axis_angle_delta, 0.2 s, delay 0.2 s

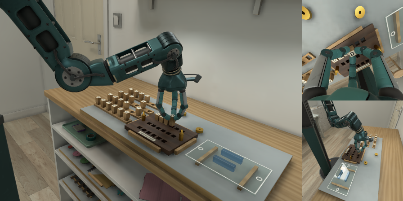R 277 -434 83, -8 -11 -99, -99 11 7, 16, tips 0 -17 152, 12 7 152, -15 9 152. Base. Camera -396 -437 402, 92 11 -37, 14 -99 6

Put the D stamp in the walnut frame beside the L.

position: -0.1 -0.2 -0.1; rotation: 0.65 -0.61 0.46 4.2; gripper: 0.1; thumb: 0.0 0.9 -0.4; index: -0.4 -0.4 -0.3; middle: 0.9 -1.0 -0.6
base: 0.0 0.0 0.0
